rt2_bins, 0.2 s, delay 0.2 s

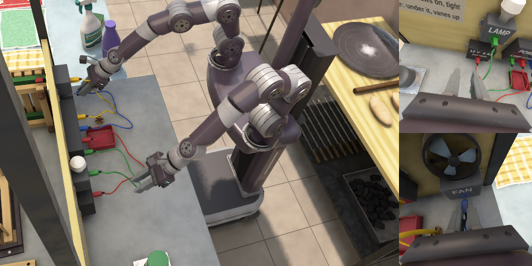R 620 -234 73, 65 -1 -76, -1 -100 0, 13. L 524 273 198, 71 -2 -71, -2 -100 1, 27. Base. Camera 669 806 1324, -29 -49 -82, -94 31 14

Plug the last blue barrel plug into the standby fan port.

0 134 128 129 128 125 128 255 127 128 128 128 128 128 181 128 128 128
